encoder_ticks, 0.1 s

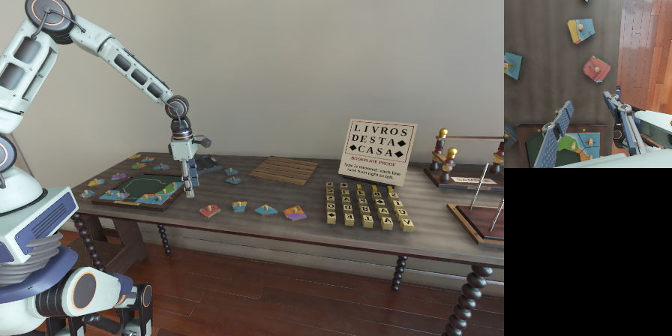R joints 45 35 -28 109 24 42 8, 211 -427 86, -1 1 -100, -100 8 1, 70. Torso joints 337. Base. Camera -556 -602 488, 91 -5 -42, -9 -99 -7
2557,2450,1732,3290,2317,2521,2144,70,337,0,0,2048

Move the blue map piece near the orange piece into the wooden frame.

2597,2514,1698,3188,2361,2574,2247,70,337,0,0,2048
